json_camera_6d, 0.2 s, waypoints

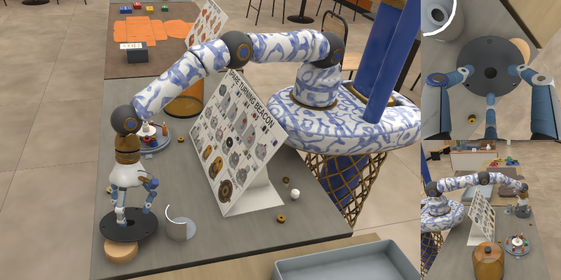R -213 189 838, -7 94 34, -91 8 -40, 69, tips 0 -42 147, 37 21 146, -37 21 147. Base. Camera 722, 4 -80 -60
{"arm": {"position": [-0.213, 0.189, 0.838], "rotation": [0.404, 0.336, -0.851, -0.913, 0.082, -0.401], "gripper": 0.069, "thumb": [0.000, -0.042, 0.147], "index": [0.037, 0.021, 0.146], "middle": [-0.037, 0.021, 0.147]}, "base": [0.000, 0.000, 0.000]}

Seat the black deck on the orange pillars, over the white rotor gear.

{"arm": {"position": [-0.213, 0.189, 0.838], "rotation": [0.406, 0.336, -0.850, -0.912, 0.082, -0.403], "gripper": 0.084, "thumb": [0.000, -0.053, 0.148], "index": [0.046, 0.026, 0.147], "middle": [-0.046, 0.026, 0.148]}, "base": [0.000, 0.000, 0.000]}
